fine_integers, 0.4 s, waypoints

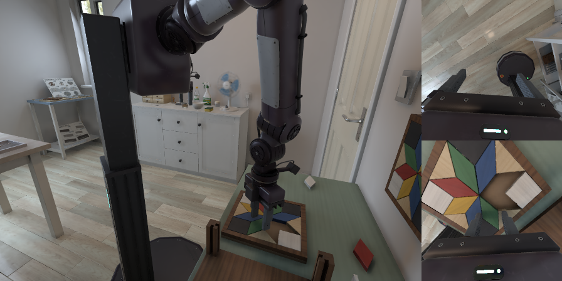R 165 -431 46, 1 0 -100, -17 -99 0, 42. L 339 365 244, 0 0 -100, 0 -100 0, 110. Base. Camera -201 -740 442, 51 79 -34, 84 -54 1
16532,-43073,4555,31278,-2719,122,4217,33904,36505,24423,31411,2,-33,11000,0,0,0

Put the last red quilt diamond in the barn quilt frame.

26053,-54939,5566,31254,137,3336,5117,33892,36509,24427,31407,2,-8,11000,0,0,0
